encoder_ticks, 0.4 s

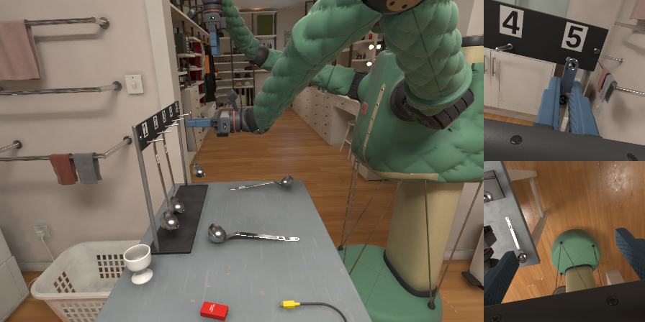R joints 107 27 -71 91 -73 115 -110, 739 -43 445, 0 0 -100, 0 -100 0, 110. L joints -49 138 36 129 -1 -74 -53, 805 220 236, 100 2 0, 2 -100 0, 11. Torso joints 546. Camera 636 1017 405, 2 -94 -35, -100 -1 -4
3269,2351,1238,3081,1217,3361,802,110,1488,3622,2461,3513,2037,1202,1448,11,546

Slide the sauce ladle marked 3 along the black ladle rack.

3268,2351,1237,3080,1216,3360,802,110,1518,3570,2431,3565,2010,1196,1434,0,547
